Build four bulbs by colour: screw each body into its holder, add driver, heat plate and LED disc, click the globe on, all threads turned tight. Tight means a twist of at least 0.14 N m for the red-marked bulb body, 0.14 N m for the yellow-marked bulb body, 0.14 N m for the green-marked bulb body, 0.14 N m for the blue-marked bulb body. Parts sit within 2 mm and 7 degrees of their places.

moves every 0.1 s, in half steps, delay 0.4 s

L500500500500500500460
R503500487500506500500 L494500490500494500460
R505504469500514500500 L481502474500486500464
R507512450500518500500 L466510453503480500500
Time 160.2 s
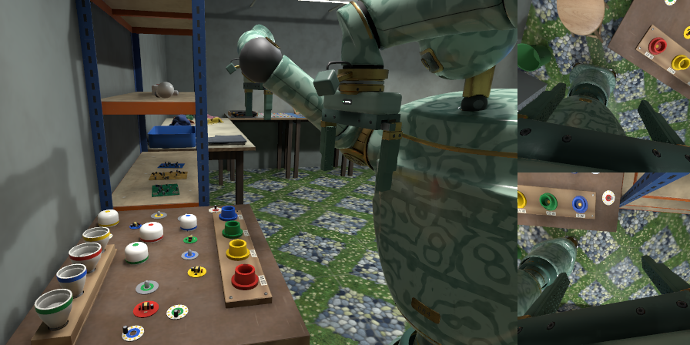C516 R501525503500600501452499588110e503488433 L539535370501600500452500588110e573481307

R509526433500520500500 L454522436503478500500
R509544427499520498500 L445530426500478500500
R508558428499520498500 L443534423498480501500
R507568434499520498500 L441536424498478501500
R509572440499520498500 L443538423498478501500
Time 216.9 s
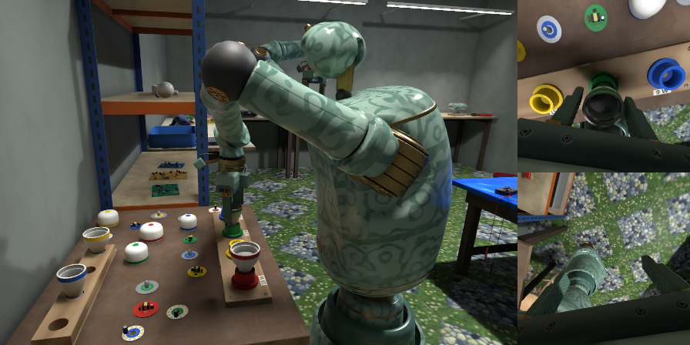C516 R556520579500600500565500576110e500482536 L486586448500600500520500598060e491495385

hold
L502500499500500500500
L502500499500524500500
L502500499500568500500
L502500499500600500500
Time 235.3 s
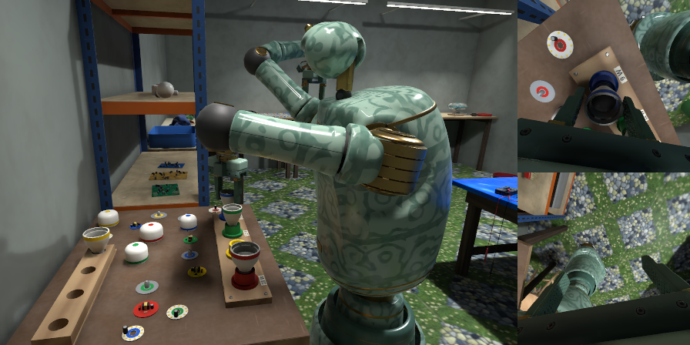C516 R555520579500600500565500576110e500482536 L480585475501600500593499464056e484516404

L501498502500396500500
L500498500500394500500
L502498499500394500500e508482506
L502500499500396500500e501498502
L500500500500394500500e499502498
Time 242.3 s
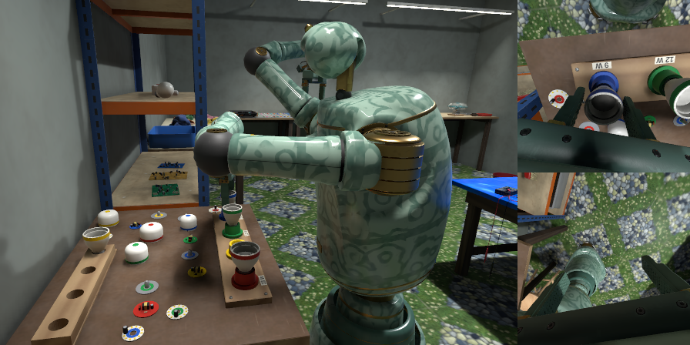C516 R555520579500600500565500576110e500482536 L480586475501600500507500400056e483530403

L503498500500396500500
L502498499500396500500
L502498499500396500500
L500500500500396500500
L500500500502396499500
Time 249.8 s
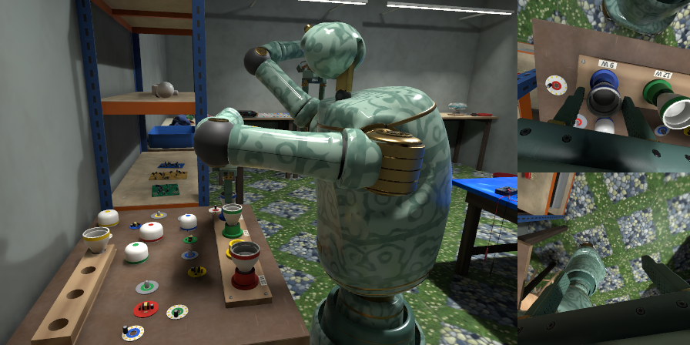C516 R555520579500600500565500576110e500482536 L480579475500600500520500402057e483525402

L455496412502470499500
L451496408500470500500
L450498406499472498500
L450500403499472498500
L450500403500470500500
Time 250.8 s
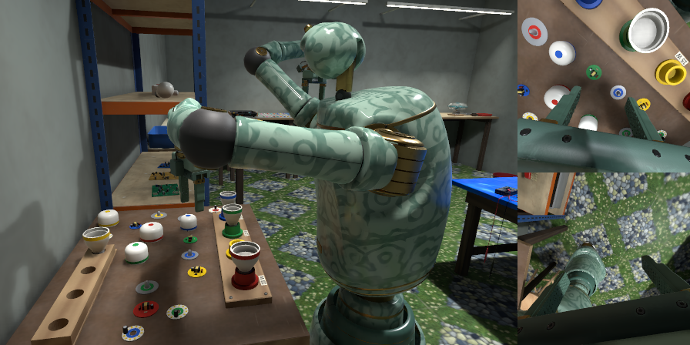C516 R555520579500600500565500576110e500482536 L459576434500600500567500426068e485520367

L450502406498470501500
L450504406500470500500
L451504405500470500500
L451504405498470501500
L450504406498472501500
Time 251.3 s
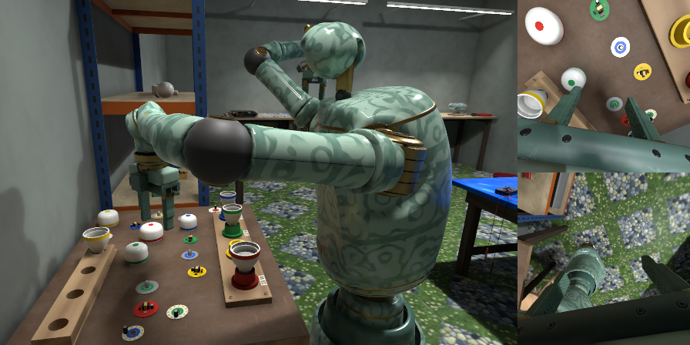C516 R555520579500600500565500576110e500482536 L445577408501600500585499447068e490521353

L450504406498472501500
L450506406498470501500
L452506409498470501500
L456506417498472501500
L463506434498472501500
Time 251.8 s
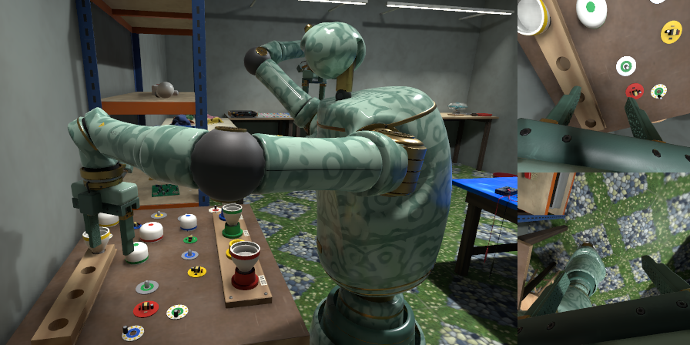C516 R555520579500600500565500576110e500482536 L430579380501600500597499475068e493524347

L474508454498472501500
L486504478500482503500
L496500493
L500498500
hold
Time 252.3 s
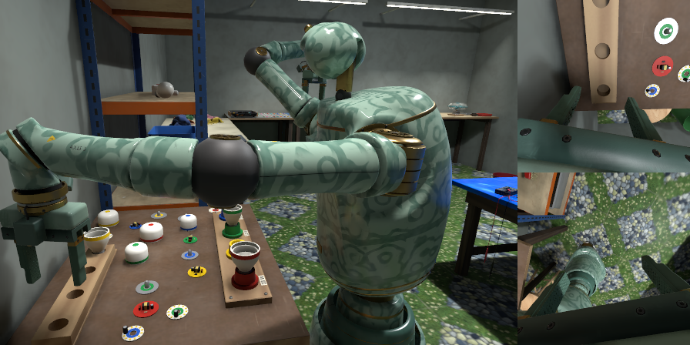C516 R555520579500600500565500576110e500482536 L420581363502600500600498499068e491527351

hold
B500494500
B500483500
B501471500
L501496507499500498500 B501462500
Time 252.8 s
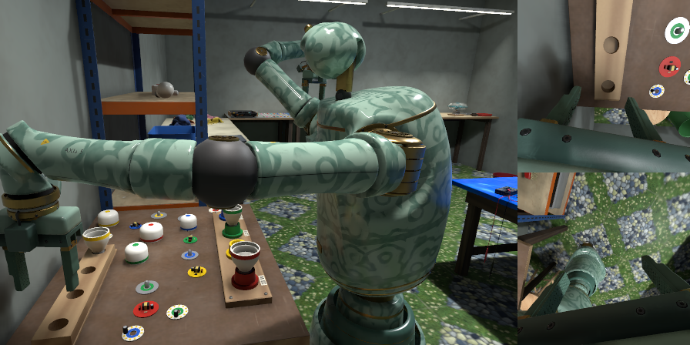C516 R555520579500600500565500576110e500482536 L420581362501600500600499502068e491527350

B501453500
B502447500
B502443500
B502441500
B501444500
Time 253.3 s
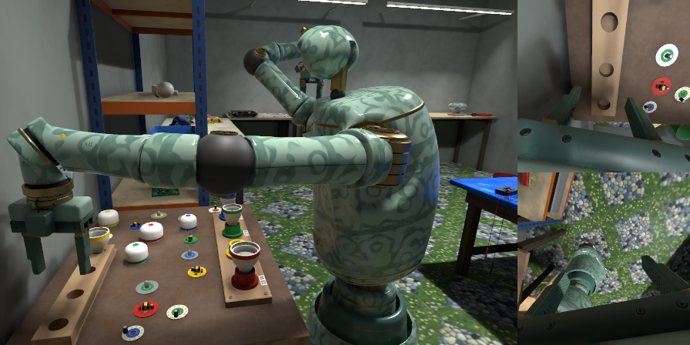C516 R554520598500600500565500576110e499482553 L418581381501600500600499502068e490527368

B501448499
B501454500
B501462500
B501472500
B501484500
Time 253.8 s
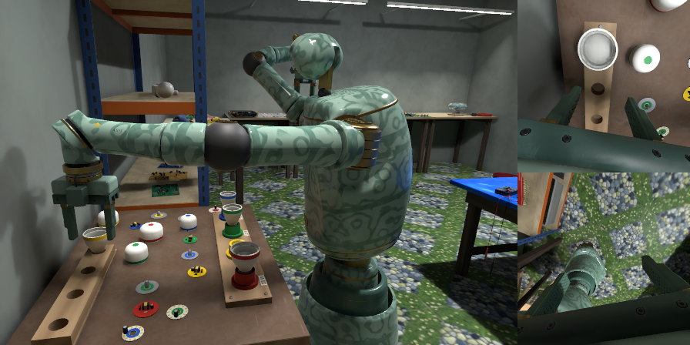C516 R552520629500600500565500576110e497482583 L416581412501600499600499502068e487527398

hold
hold
hold
hold
hold
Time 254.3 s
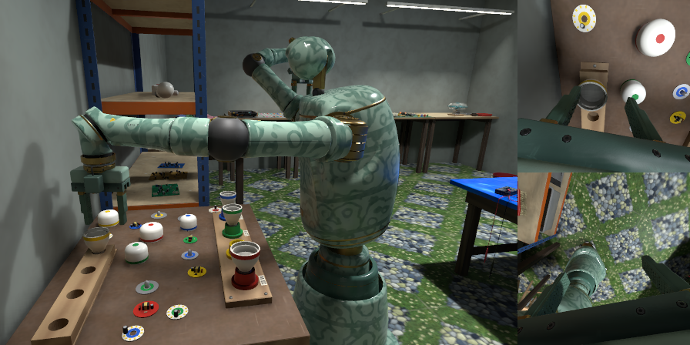C516 R551520639500600500565500576110e496482596 L415581422501600499600499502068e486527411

hold
hold
hold
hold
L493490495
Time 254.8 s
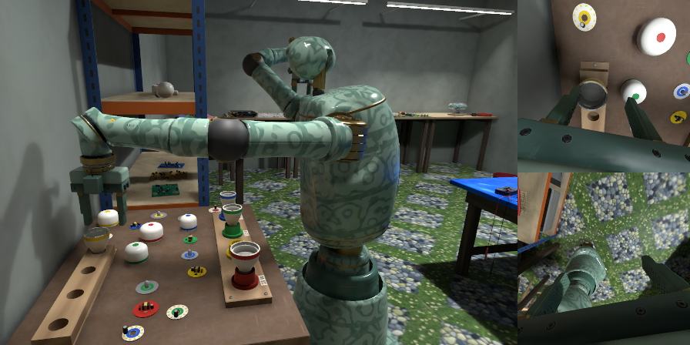C516 R551520639500600500565500576110e496482596 L415581421501600500600499502068e486527411

L484486490
L480496488
L480510488
L487512490
hold
hold
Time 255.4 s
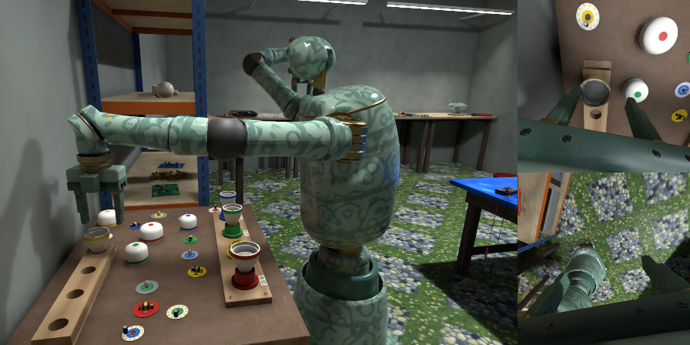C516 R551520639500600500565500576110e496482596 L413579420501600500600499502068e484527416

hold
hold
L500510500
L503520500
L503528500
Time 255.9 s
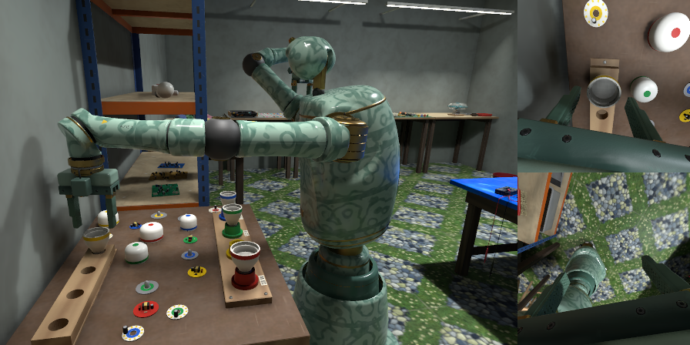C516 R551520639500600500565500576110e496482596 L411581419501600500600499502068e482528419

L500530500
L500530500
L500526500
L502522499
L503516500
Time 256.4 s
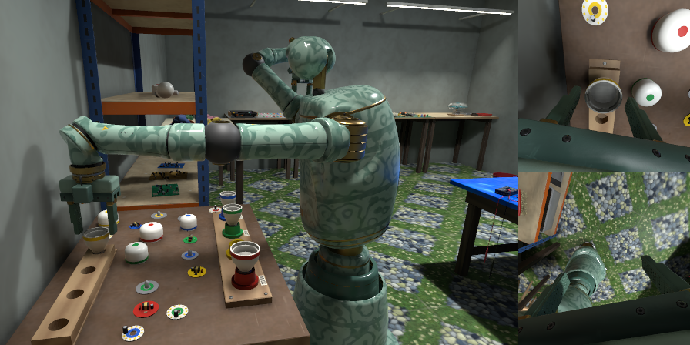C516 R551520638500600500565500576110e496482596 L411587419501600500600499502068e482531419

hold
L500500500
hold
L500500500500500500481
hold
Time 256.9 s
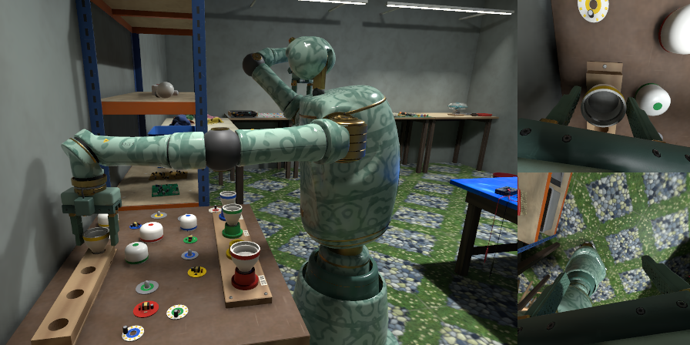C516 R551520639500600500565500576110e496482596 L411593419501600500600499502068e483534418

hold
hold
L501488502
L503468500498500501494
L502452499498492501500
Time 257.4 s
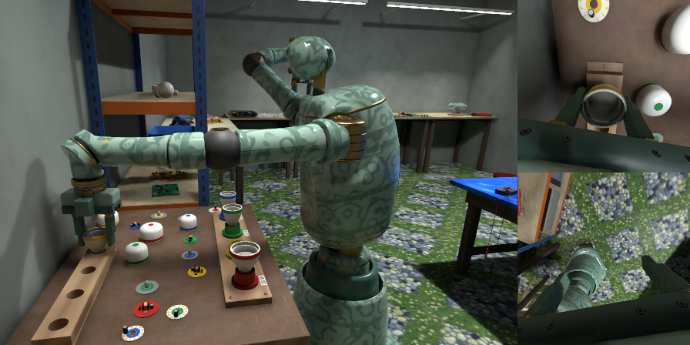C516 R551520639500600500565500576110e496482596 L411593419501600500600499502054e482534419

L502442499500478500500
L504446502502466499500
L513462503500462500500
L524474501500462500500e521476459
L536480499502464499500
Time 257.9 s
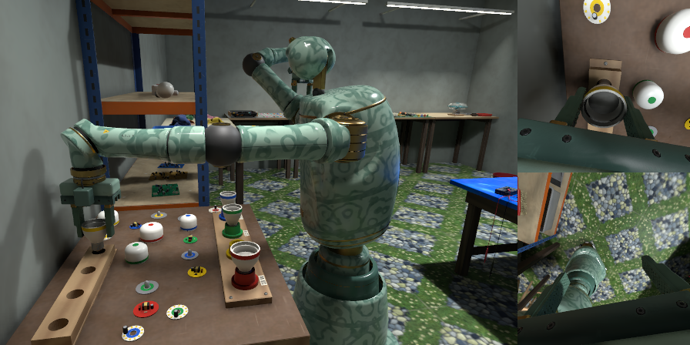C516 R551520638500600500565500576110e496482596 L411584418501600499600499510054e483529418

L545482501502464499500
L552484503500464500500
L557488502500464500500
L559490502502464499500
L561490501502462499500
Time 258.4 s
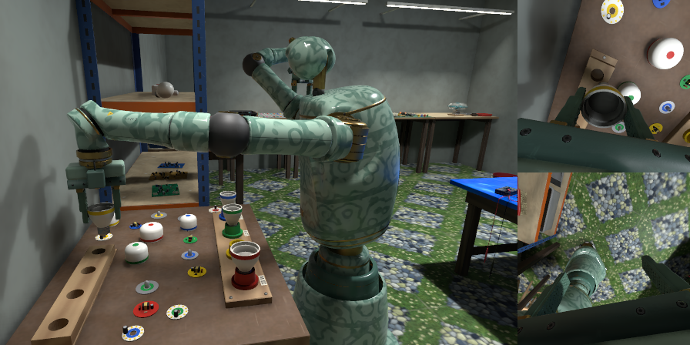C516 R551520638500600500565500576110e496482596 L418576419501600499590500544054e489523407

L559492502502462499500
L559494502502462499500
L559494502502464499500
L561494501502464499500
L561496501502464499500
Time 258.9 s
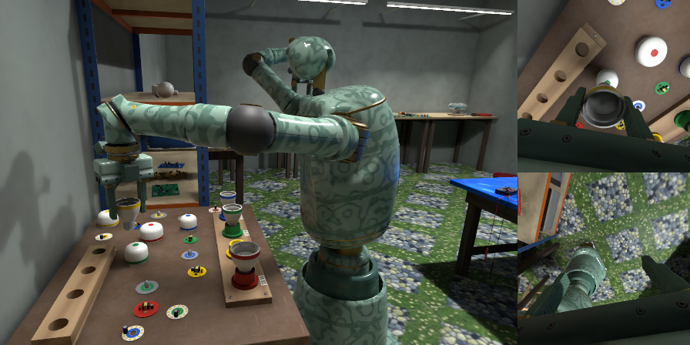C516 R551520639500600500565500576110e496482596 L433574419500600499570501572054e500519393

L559496502502464499500
L558496504500462500500
L558496504500462500500e540488477
L559498502502464499500
L561500501502464499500
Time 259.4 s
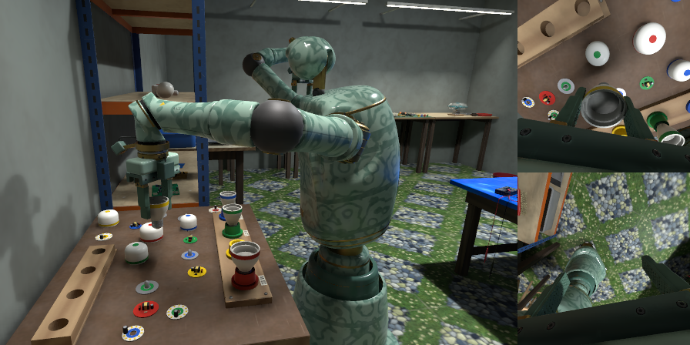C516 R551520638500600500565500576110e496482596 L451572420500600499538501593054e512517384

L559502502500464497500
L558500501500464497500
L558500501500464500500
L559500502500462500500
L559502502502462499500
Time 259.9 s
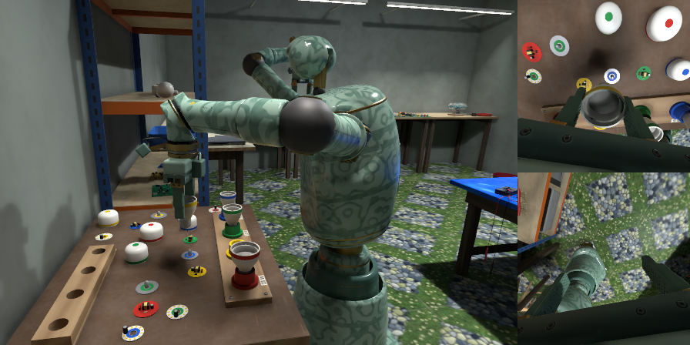C516 R551520638500600500565500576110e496482596 L465572420500600499507501600054e523516378

L557504502502464499500
L554506502499464498500
L548506501499462498500
L541508502500462500500
L533508501500464500500
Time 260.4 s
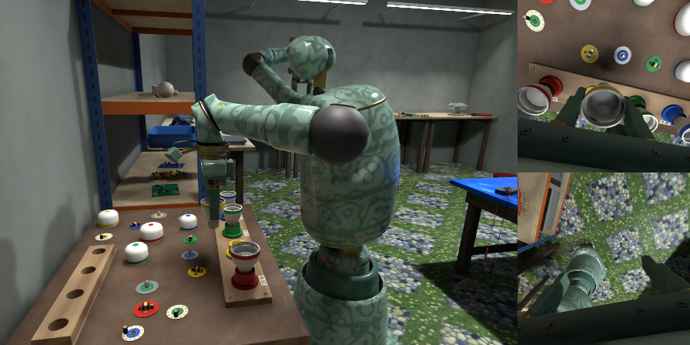C516 R551520638500600500565500576110e496482596 L482573421500600499469501595054e535519373

L526508499502464499500
L516506500502472499500
L507504502
hold
L500498500500500500500
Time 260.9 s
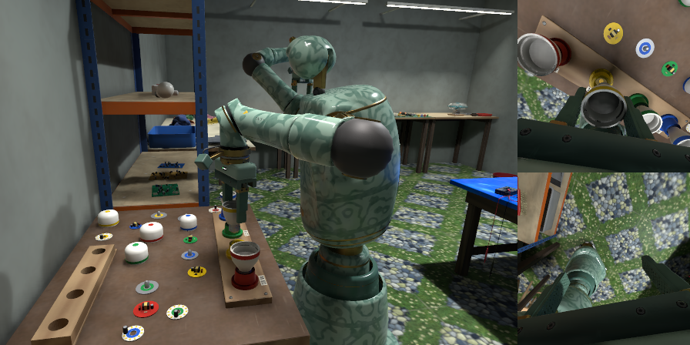C516 R551520639500600500565500576110e496482596 L491575421501600499441501580054e542523371

hold
L502504499
L502514499
L502522499
L501524502
L501524502
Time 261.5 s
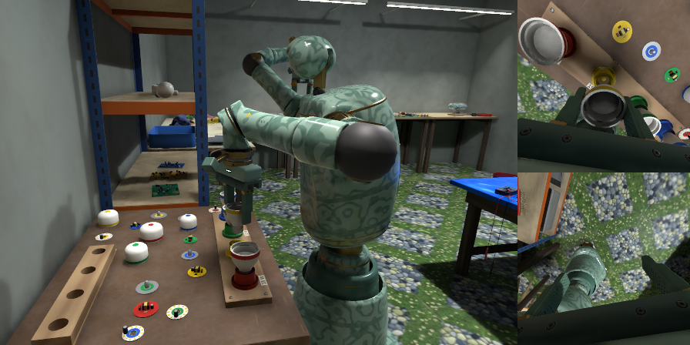C516 R551520639500600500565500576110e496482596 L492576421501600500436501577054e543524371

L500522500
L502520499
L500516500
L500510500500522500500
L500502500500564500500
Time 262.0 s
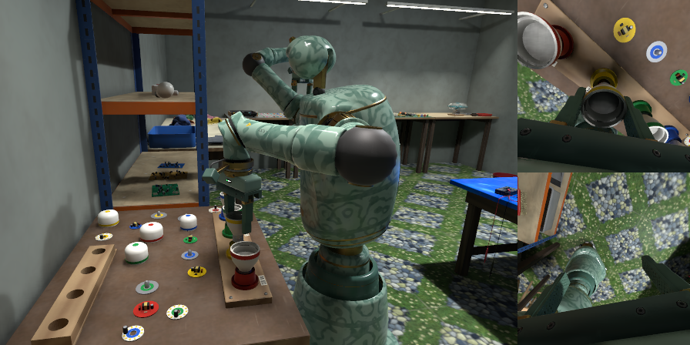C516 R551520639500600500565500576110e496482596 L492583421501600500436501577054e543525371

L500500500500594500500
L500500500500602500500
L500500500500602500500
L500500500500604500500
L500500500500602500500
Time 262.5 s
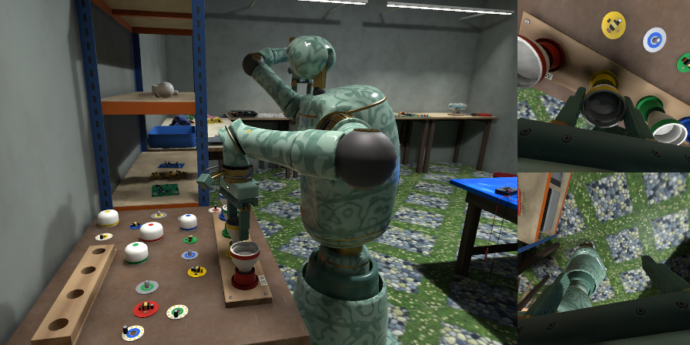C516 R551520638500600500565500576110e496482596 L492585421501600499482501598054e543527371

L500500500500604500500
L501500502500602500500
L501500502500604500500
Re500502500 L501500502500602500500e500496500
L501500502500604500500
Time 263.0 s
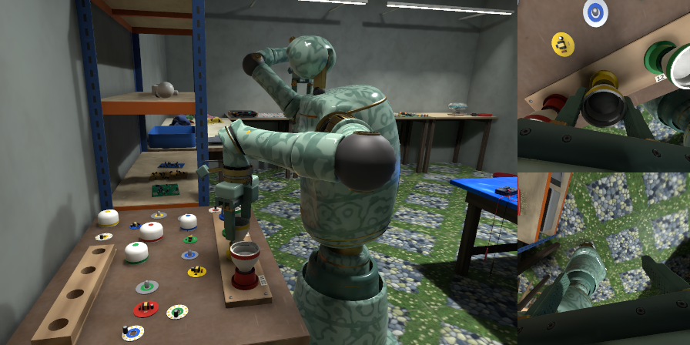C516 R551520638500600500565500576110e496482596 L492585421501600499571500570054e543528371

L501500502500604500500
L501500502500604500500
L501500502500602500500
L501500502500604500500
L501500502500602500500
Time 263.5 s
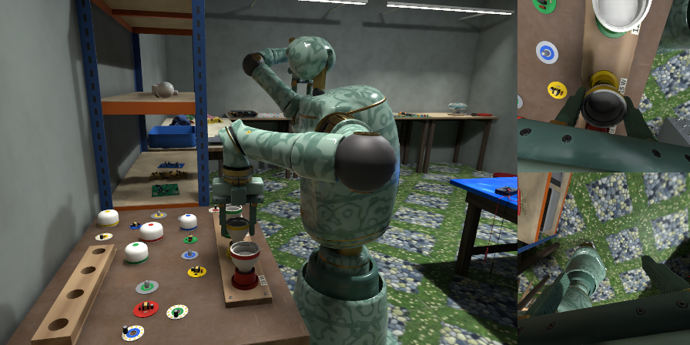C516 R551520638500600500565500576110e496482596 L492585421501600499600499490054e543528371

L501500502500602500500
L503500500500604500500
L503500500500604500500e499496498
L503500500499602498500
L503500500500602500500
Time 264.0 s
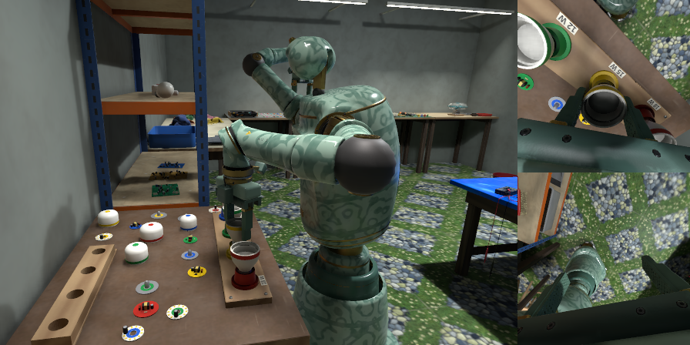C516 R551520638500600500565500576110e496482596 L492585421501600500540499408054e543529370

L503500500500604500500
L503500500500604500500
L503500500500604500500
L503500500500602500500
L503500500500578500500
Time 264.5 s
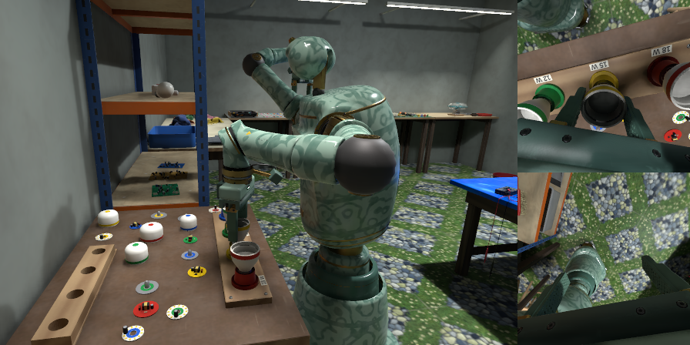C516 R551520639500600500565500576110e496482596 L492585421501600500446500416054e543529370

L502498499500538500500
hold
hold
L502498499500500500510
hold
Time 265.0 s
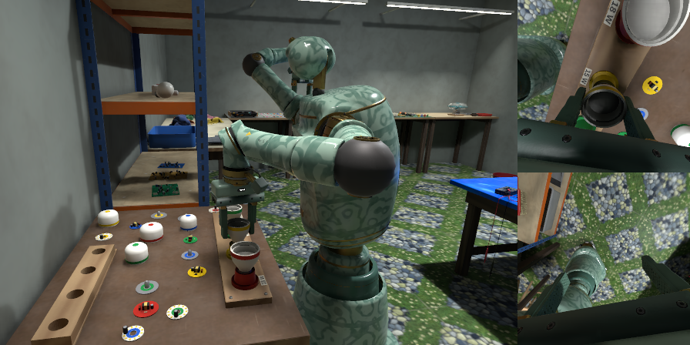C516 R551520639500600500565500576110e496482596 L492585421501600500406501466054e543530370

hold
hold
L500500500500492500500
L500500500500454500500
L501500502500412500500
